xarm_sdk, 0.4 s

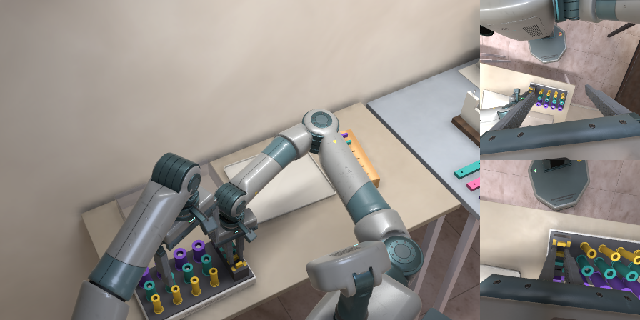R 482 -108 100, 0 0 -100, 37 93 0, 19. L 370 133 488, 0 0 -100, 0 100 0, 128. Base. Camera -198 573 1550, 46 -49 -74, -76 -65 -4
right.set_servo_cartesian([481.5, -107.7, 99.6, -179.9, 0.1, 158.1])
right.set_gripper_position(124)
left.set_servo_cartesian([369.6, 133.4, 488.1, -179.9, 0.1, -179.9])
left.set_gripper_position(850)
base.move(0.0, 0.0, 0.0)

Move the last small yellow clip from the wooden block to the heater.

right.set_servo_cartesian([480.9, -107.9, 96.2, -179.8, 0.0, 158.1])
right.set_gripper_position(191)
left.set_servo_cartesian([369.3, 133.5, 488.2, -179.9, 0.1, -179.9])
base.move(-0.1, 0.0, 0.0)
